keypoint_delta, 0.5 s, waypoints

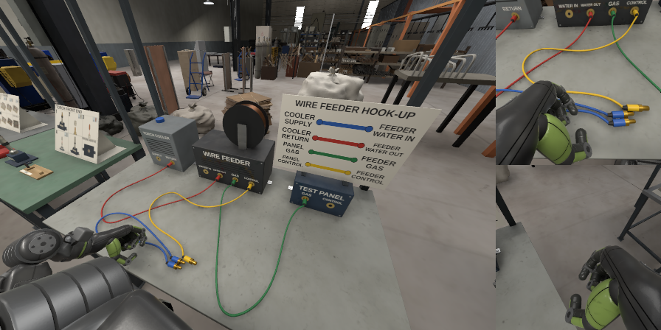R 454 349 109, -28 87 41, 94 16 29, 12, tips 17 27 106, 17 67 108, 6 43 74, -10 40 66, -21 39 60. L -332 524 241, 49 86 -16, -5 -15 -99, 12, tips 17 -28 106, 17 -67 107, 6 -43 74, -10 -40 66, -22 -39 59. Base. Camera 599, 0 61 79, 100 0 0

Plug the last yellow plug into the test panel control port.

R500498496496499499504501501i500500500m500500500r500500499l500500500 L500498496500499496500501504t500501500i500499500m499500501r500500500l500500500 B436493358
